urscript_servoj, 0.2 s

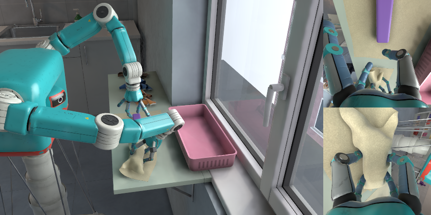R joints 75 16 -71 42 109 -109 -87, 439 -95 33, -68 8 -72, -43 76 49, 60, tips 0 -45 122, 30 0 123, 0 29 123, -45 0 123. L joints 122 36 -127 104 -57 44 115, 430 126 98, -1 0 -100, 64 77 -1, 35, tips 0 24 123, 96 0 109, 0 -24 123, -92 0 112. Torso joints 383. Base. Camera 465 -1093 768, 7 88 -47, 100 -8 -1
servoj([1.3123, 0.2865, -1.2350, 0.7352, 1.9008, -1.8982, -1.5153]) # right
rq_move(133) # right
set_thumb([0.000, -0.045, 0.122]) # right
set_index([0.030, 0.000, 0.123]) # right
set_middle([0.000, 0.029, 0.123]) # right
set_ring([-0.045, 0.000, 0.123]) # right
servoj([2.1289, 0.6335, -2.2190, 1.8228, -0.9968, 0.7726, 2.0084]) # left
rq_move(184) # left
set_thumb([0.000, 0.024, 0.123]) # left
set_index([0.096, 0.000, 0.109]) # left
set_middle([0.000, -0.024, 0.123]) # left
set_ring([-0.092, 0.000, 0.112]) # left
set_torso([0.383])
set_base([0.000, 0.000, 0.0000])

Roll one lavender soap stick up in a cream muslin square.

servoj([1.3061, 0.2823, -1.2370, 0.7267, 1.9000, -1.8983, -1.5225]) # right
rq_move(164) # right
set_thumb([0.000, -0.040, 0.121]) # right
set_index([0.027, 0.000, 0.124]) # right
set_middle([0.000, 0.026, 0.123]) # right
set_ring([-0.043, 0.000, 0.123]) # right
servoj([2.1284, 0.6332, -2.2182, 1.8211, -0.9959, 0.7740, 2.0072]) # left
set_thumb([0.000, 0.024, 0.124]) # left
set_middle([0.000, -0.025, 0.123]) # left
set_ring([-0.096, 0.000, 0.108]) # left
